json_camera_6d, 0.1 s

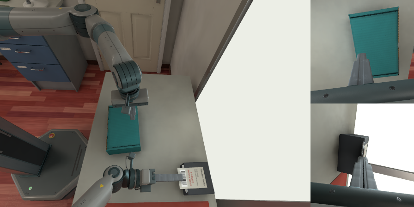R 97 300 570, 96 11 25, 27 -54 -79, 0. L -102 58 630, -7 55 83, -99 8 -14, 0. Base. Camera 713, 8 -55 -83
{"right": {"position": [0.097, 0.300, 0.570], "rotation": [-0.047, -0.832, 0.552, 0.271, -0.543, -0.795], "gripper": 0.000}, "left": {"position": [-0.102, 0.058, 0.630], "rotation": [0.141, 0.829, -0.541, -0.987, 0.077, -0.138], "gripper": 0.000}, "base": [0.000, 0.000, 0.000]}

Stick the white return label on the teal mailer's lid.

{"right": {"position": [0.095, 0.300, 0.568], "rotation": [-0.048, -0.832, 0.553, 0.281, -0.542, -0.792], "gripper": 0.000}, "left": {"position": [-0.101, 0.059, 0.631], "rotation": [0.141, 0.829, -0.541, -0.987, 0.078, -0.138], "gripper": 0.000}, "base": [0.000, 0.000, 0.000]}
